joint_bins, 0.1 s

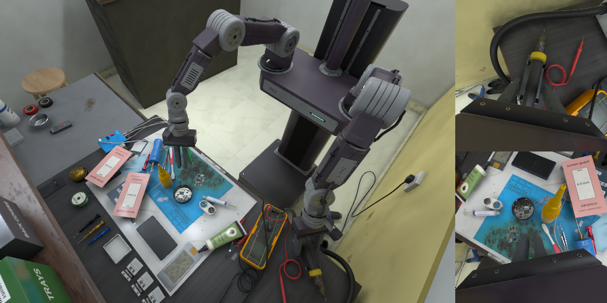R joints 7 60 76 31 33 -73, 595 -180 82, 28 25 -93, 66 -75 0, 13. L joints 10 57 100 -63 18 107, 498 335 34, 20 31 -93, 83 -55 0, 56. Torso joints 649. Camera 805 249 837, -41 -38 -83, -70 72 2

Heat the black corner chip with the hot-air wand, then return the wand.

128 128 128 128 128 128 31 128 128 128 127 128 129 129 128
